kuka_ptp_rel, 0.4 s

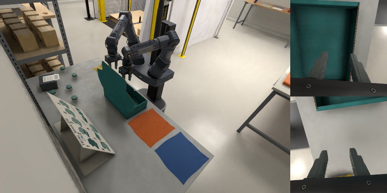R joints -44 42 -14 74 -8 76 -52, 471 37 167, 0 -1 -100, 100 -5 0, 40. L joints 10 23 24 89 -29 77 -71, 474 219 168, 0 -1 -100, -100 5 0, 40. Torso joints 426. Base. Camera 1036 937 885, -53 -49 -69, -74 67 10

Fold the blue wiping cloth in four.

R: PTP_REL {A1 -0.08, A2 0.17, A3 0.01, A4 -0.20, A5 -0.01, A6 0.10, A7 0.10}
L: PTP_REL {A1 0.17, A2 -0.03, A3 -0.03, A4 0.00, A5 0.07, A6 -0.07, A7 -0.21}
SET_base({forward -0.2, left 126.3, turn_left 0.11})
